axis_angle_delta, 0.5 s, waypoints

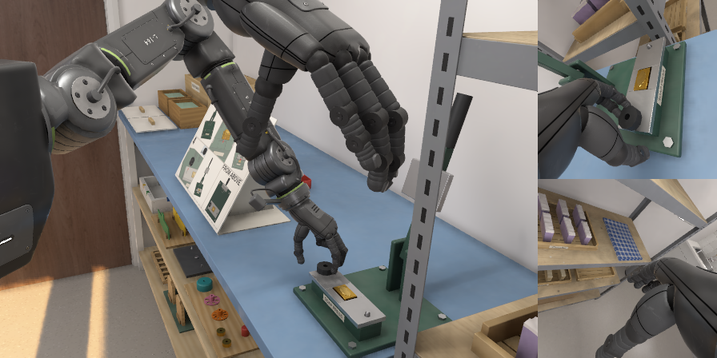R 470 76 432, 0 0 -100, 100 0 0, 81, tips 13 -10 103, 18 89 104, 3 90 105, -11 90 102, -24 88 86. L 312 521 67, 0 1 -100, -100 -3 0, 52, tips 13 -11 105, 19 -77 105, 2 -74 106, -8 -34 55, -18 -33 50. Base. Camera 582 -207 532, -42 83 -36, 89 46 1

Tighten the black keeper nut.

right position: -0.2 -0.4 0.1; rotation: 0.91 -0.41 -0.07 0.2
left position: 1.9 -0.2 -0.1; rotation: -0.67 0.21 -0.72 0.8; gripper: 4.2; thumb: 0.0 0.1 0.0; index: 0.1 1.0 0.0; middle: 0.4 0.8 -0.1; ring: 0.0 0.0 0.0; little: 0.1 0.1 -0.1
base: 0.0 0.0 0.0
